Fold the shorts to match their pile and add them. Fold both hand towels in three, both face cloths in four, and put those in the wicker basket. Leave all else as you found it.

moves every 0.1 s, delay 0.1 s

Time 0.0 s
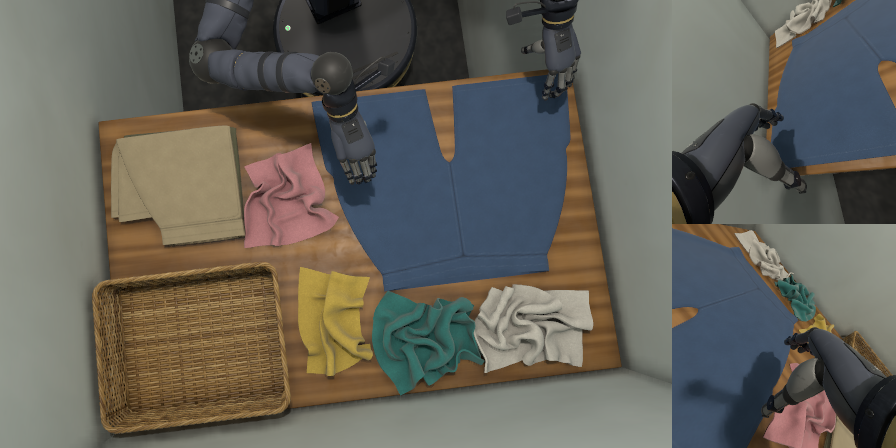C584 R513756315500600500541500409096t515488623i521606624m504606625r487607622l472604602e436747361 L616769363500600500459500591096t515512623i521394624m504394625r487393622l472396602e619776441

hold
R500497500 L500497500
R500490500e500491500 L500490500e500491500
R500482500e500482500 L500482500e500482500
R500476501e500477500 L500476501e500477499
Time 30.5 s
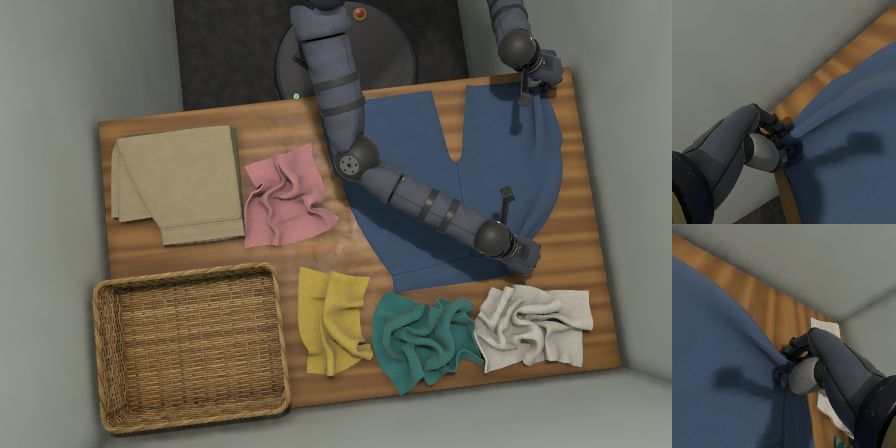C584 R606789263504600499596496472012t516538623i521565625m504565624r487563622l472565610e512745308 L622789362503600500400503496011t516462622i520436625m504436624r487439622l472437609e595773435

hold
Rt499497501i500502501 Lm500501500r500501500l500501500
Lr500501500
Rt500499500i500501500 Lt500501500i500501500
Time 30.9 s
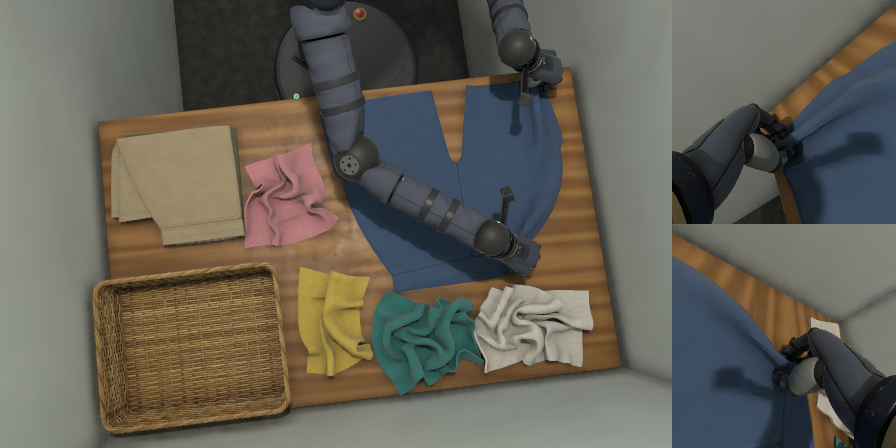C584 R606788263504600499596496472014t516536623i521565625m504565624r487561622l472564610e512745308 L622789362503600500400503496013t515464623i520436625m504437625r487440622l472438609e595773435

Rt501513496i500493498m500496499l500499500 Lt501488496i500508498m500505499
Rt503528488i499485495m500492498 Lt503474488i500516495m500509497
Rt505537479i499479492m500489496 Lt505464479i500521491m501512495l501501500
Ri499481492m501490496r500499500l501499500 Lt505468481i499520492m501511496r500502500l500502500
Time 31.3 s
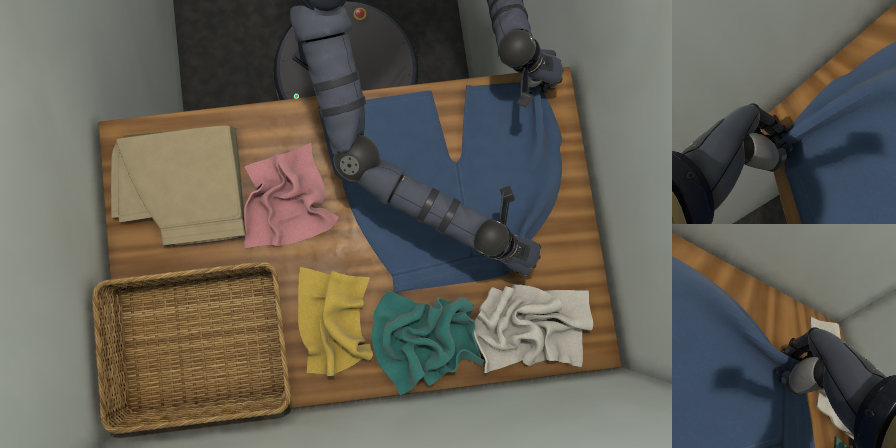C584 R606789263504600499596496472002t516545621i521562624m504562624r487561622l472563610e512745308 L622789362503600500400503496001t516456621i521440624m504440624r487441622l472438609e595773435

Ri500480492r500498500l501498500
Rt505529481 Lm500511496l500502500
Rt505530481m500490496 Lt504470481i500522490m500512495r500502500l500502500
Ri498479492m500489496r500498499l500499500 Li501523490r500502500
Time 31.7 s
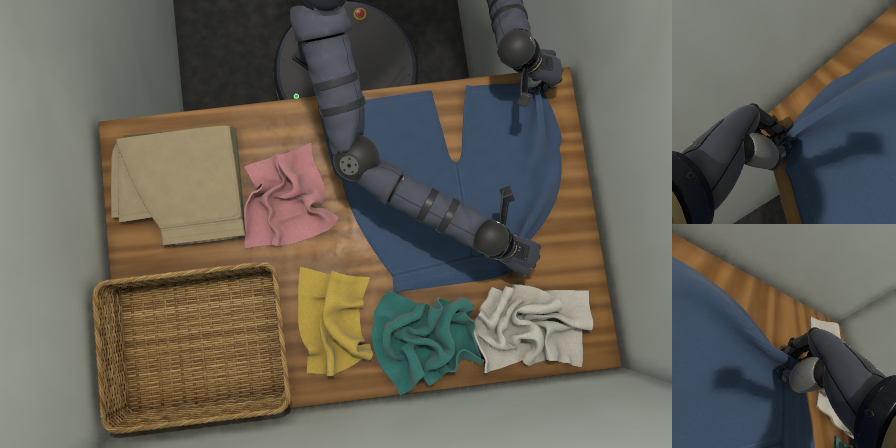C584 R605789263504600499596496472001t517546620i522562624m505561624r487560622l473561610e512745308 L622789362503600500400503496000t516454620i518439625m504440624r487443622l472441609e595773435

Lm501512495l500502500
Rl500499500 L500502500500500500500
Rt504531480i498478491m500489496r500498500l500498500 Lt505470481r500501500
L500503500
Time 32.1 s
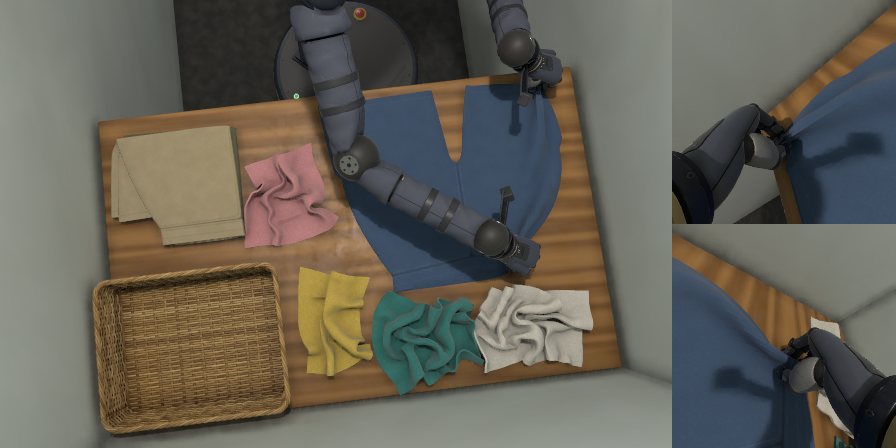C584 R605789263504600499596496472001t516546621i521562624m505560624r487559621l473560610e512745308 L622789362503600500400503496000t516453620i517439625m504441624r487444622l472443609e595773435

Lm501512495
Li502524490
Ri501477491
Rt506532480 Lt503470481r500501500l500501500
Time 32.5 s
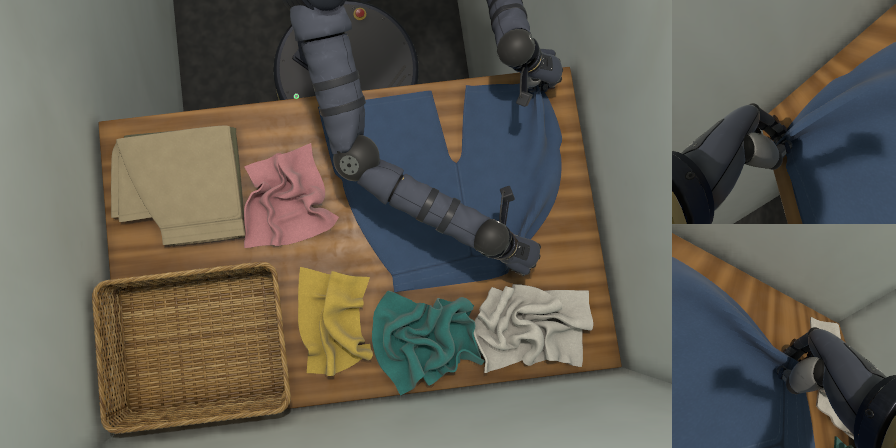C584 R605789263504600499596496473000t515546621i519562624m504560624r487557622l473559610e512745308 L622789362504600500400504496000t520452620i524439625m504443624r487445622l472443609e595774435

Lm501509496
R500500499m501489496 L500500500500501500500t500472482i489522491r500502500l500502500
R499498499r500499500 L499497500500501499500
R498494499500501499500 L498492499500502497500
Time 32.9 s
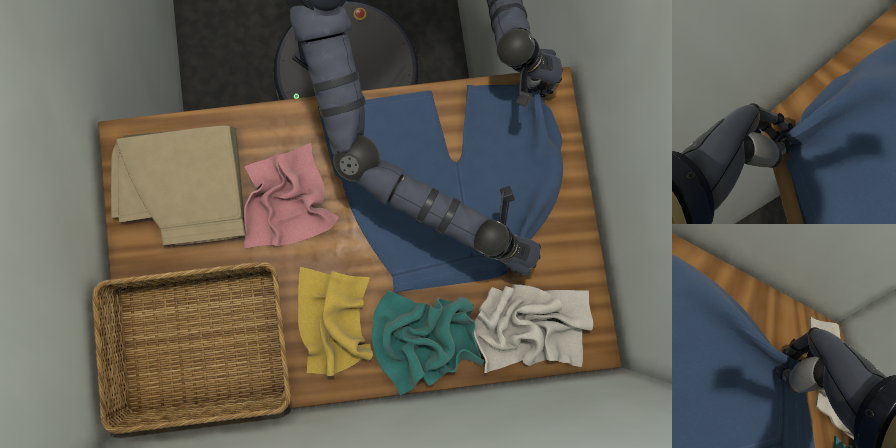C584 R605788263504600499596496473000t516546621i519562625m505560624r487557622l473559610e512745308 L622788362504600500400504497000t519449619i529440625m505446623r487446622l472444609e595774435

R498490499499501498500m500488495l500499500 L497488499500503496500t502473482i492525489m500509496r500501500
R498488500499501497500i501476490r500499500 L496486500500504495500m500510496l500501500e495501497
R498488500499501497500t505533479 L496485500500504495500i494527488e490503496
R497488499500501498500t505533479 L496485499500503496500i498529487e491502496
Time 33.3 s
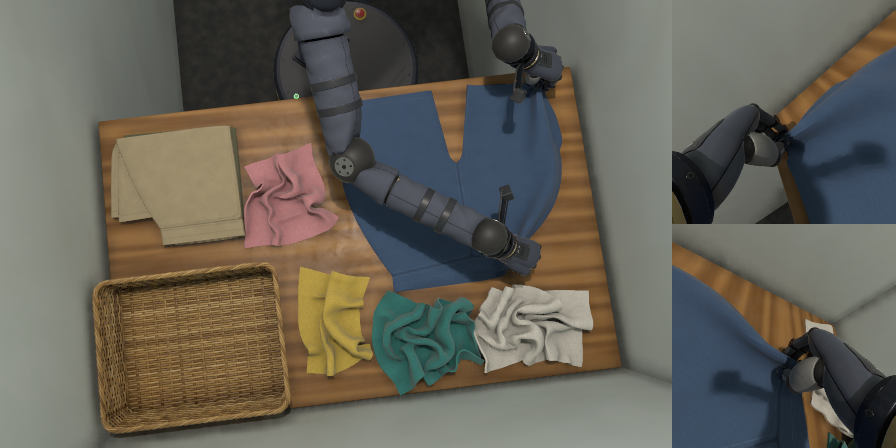C584 R605785262507600498596493471000t517545621i524561625m504560625r487557622l473558610e509745307 L621784362510599500401510502000t516448619i521437626m502446624r487448622l472446609e595774435

R498488499500501498500i494478491r500499500 L496486499500503495500r500501500e493501496
R499490500500501498500i492480491m500487494l500499500 L497488499500503496500t504473482m502510495e495501498
R499493500499501499500r500498500 L498491500500502497500e497501498
R499496499t505533479i494479490e496497498 L499495500500501498500
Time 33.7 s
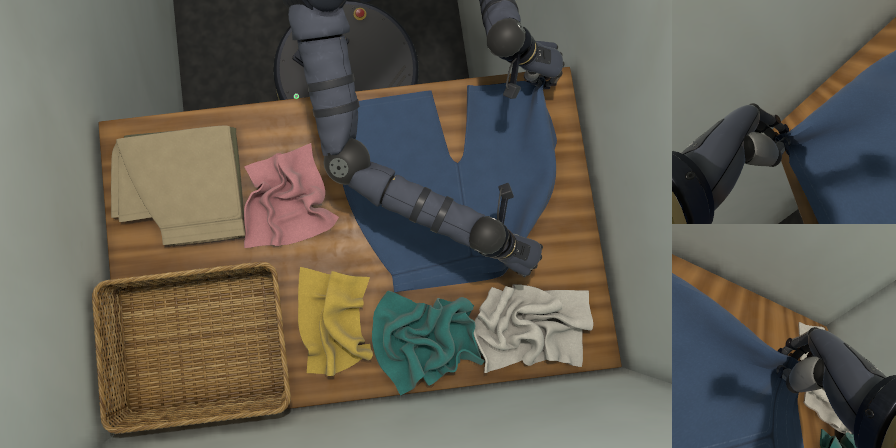C584 R604780262510600497595490470000t515547621i523560625m504560625r487556622l472557610e507744306 L619778361516599499401516506000t517448619i523437626m503446624r487448622l472446609e592774433

R499498500i499476490e497497498
Rm502487494
Ri493479491
Ri496477490l500499500
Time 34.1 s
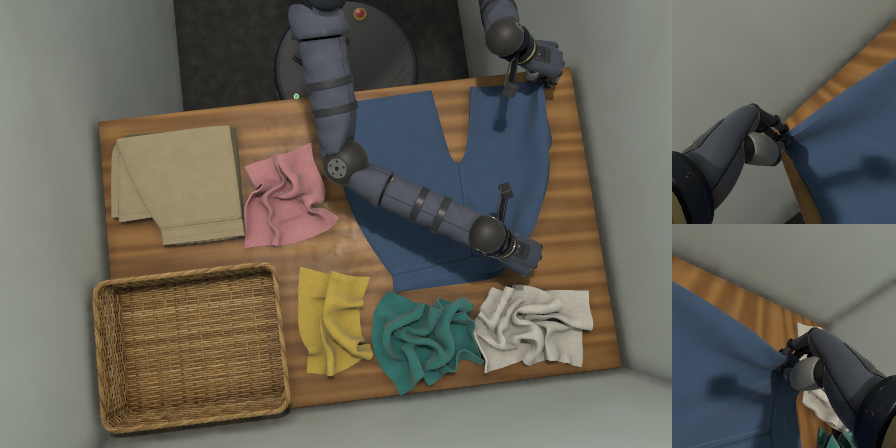C584 R604779262509599496595490470000t514549620i523560625m503560625r487555622l472557610e506743306 L619777361517599499402517507000t517447619i523437627m503446624r487449622l472446609e592774433

Rm501486494
hold
hold
R500500500500500499500i501475489r500499500
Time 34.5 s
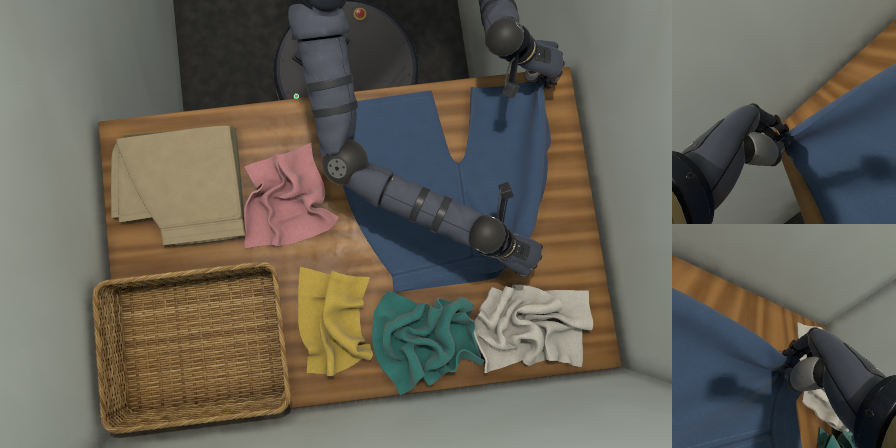C584 R604779262509599497595490470000t512550620i519561625m502561626r487555622l472556610e506743306 L619777361517599499402517507000t517447619i523437627m503446624r487449622l472446609e592774433

hold
hold
hold
R499498500499501499500 L497497500500503500500
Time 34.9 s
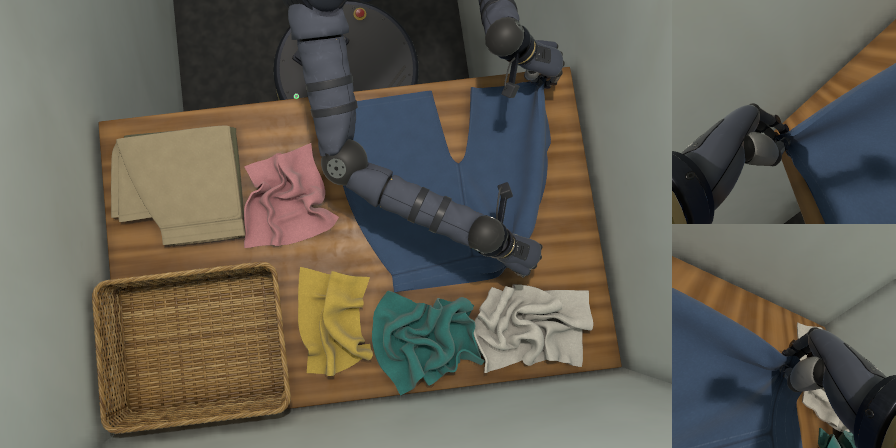C584 R604780262510599497595489470000t512550620i519561625m502561626r487554622l472556610e505744306 L619777361517599499402517507000t517447619i523437627m503446624r487449622l472446609e592774433

R497497500499501497500 L494493500500506501500
R494497499498502494500 L490490500500509501500
R491497499497503493500 L487487499500512502500
R491496499497503492500 L486486499501513502500
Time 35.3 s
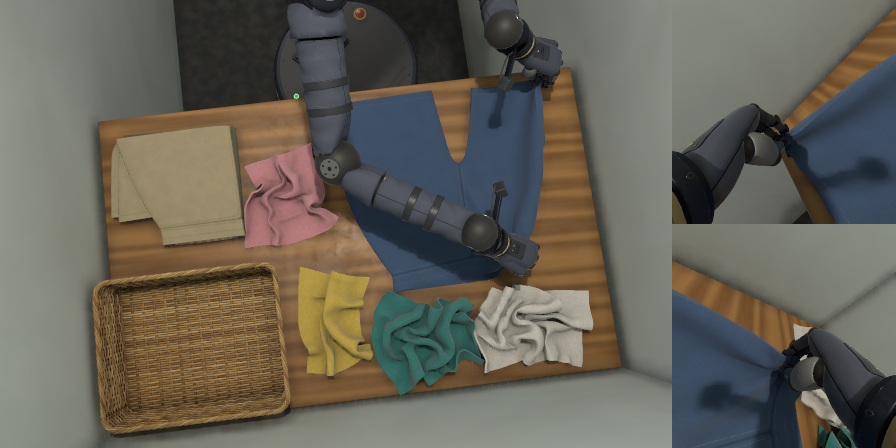C584 R602779262516599494593483468000t512550620i519561625m502561626r487554622l472556610e502745306 L616774361516599498403516517000t517447619i523437627m503446624r487449622l472446609e592774434

R492496499497503492500 L487486499501513502500
R492497500497502492500 L487487499500513502500e498500499
R492496500497502492500 L487487499500513502500m502510495e495501498
R491496499497503492500 L486486499500513502500e495501496
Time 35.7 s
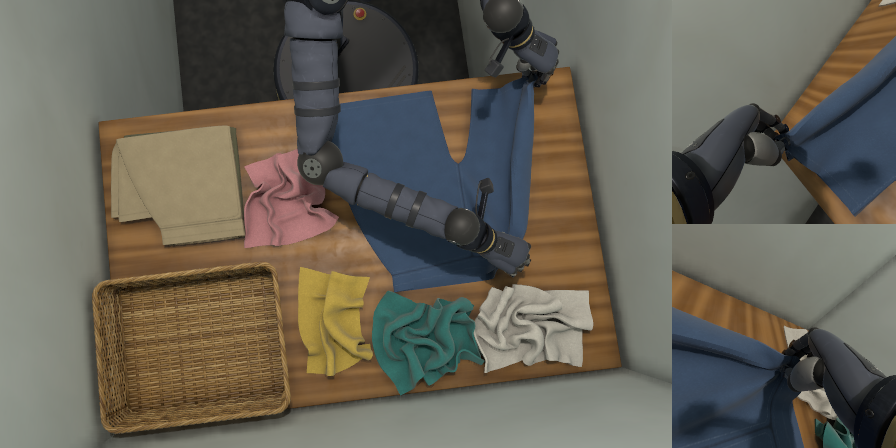C584 R599777261527596489589471465000t512550620i519561625m502561626r487554622l472556610e493747306 L610768360512599496407513535000t518447619i523437627m503446624r487449622l472446609e592774433

R492496499498503493500 L487486499501513502500e495500495
R493497500498502494500 L490489499501510501500e495500496
R496498500498501495500 L493493499500507501500e495500497
R498499500t509530481 L496496500500504501500e497501498
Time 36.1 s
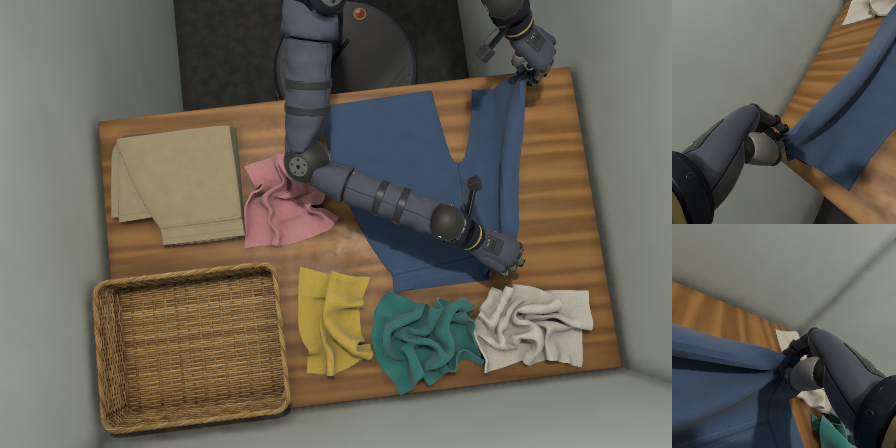C584 R596775261536592484584460463000t512550620i519561625m502561626r487554622l472556610e486749308 L605763360509599495414511550000t518447619i523437627m503446624r487449622l472446609e590774431

hold
hold
hold
hold
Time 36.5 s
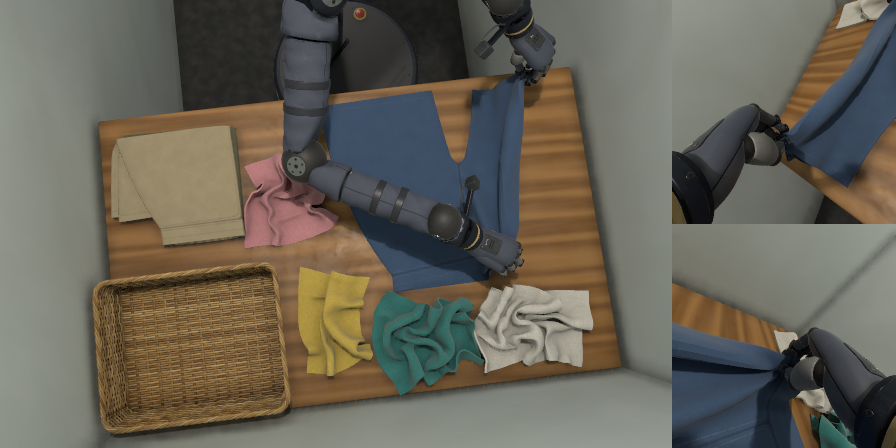C584 R596775261537591484584459464000t512550620i519561625m502561626r487554622l472556610e485750308 L605763360508599495415510552000t518447619i523437627m503446624r487449622l472446609e589774431

Rt509530480
R502500500 L501500501
R505500500 L503500501 B498500497
R507500500 L505500500 B496500494
